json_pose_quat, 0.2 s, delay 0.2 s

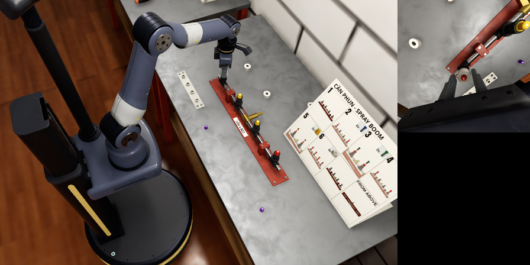R 534 140 121, 0 0 -100, -46 -89 0, 38. Base. Camera 57 -695 1130, 22 50 -84, 92 -40 0
{"arm": {"position": [0.534, 0.140, 0.121], "rotation": [0.001, 0.972, -0.236, -0.002], "gripper": 0.038}, "base": [0.000, 0.000, 0.000]}

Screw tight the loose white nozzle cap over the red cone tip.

{"arm": {"position": [0.533, 0.140, 0.121], "rotation": [0.002, 0.976, -0.216, 0.002], "gripper": 0.017}}
